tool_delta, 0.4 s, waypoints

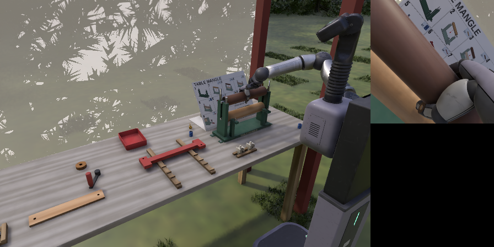R 315 579 1341, -2 100 -2, -51 0 86, 20, tips 12 20 102, 16 56 103, 3 48 103, -11 53 100. Base. Camera 771, -1 47 88, 100 3 0

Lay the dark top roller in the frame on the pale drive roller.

R498500533500500500485t503535486i501483495m500491496r501493498 B500500500
